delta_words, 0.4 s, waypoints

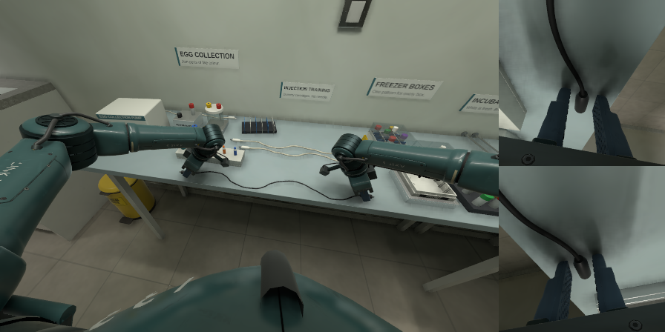R 376 465 354, 55 83 -10, 17 0 99, 23. L -223 463 457, -56 82 15, -27 -1 -96, 25. Base. Camera 481, 0 69 72, 100 0 0

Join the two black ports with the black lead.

R left 1 down 2 tipaway 0 close 23 L down 2 tipaway 0 close 25
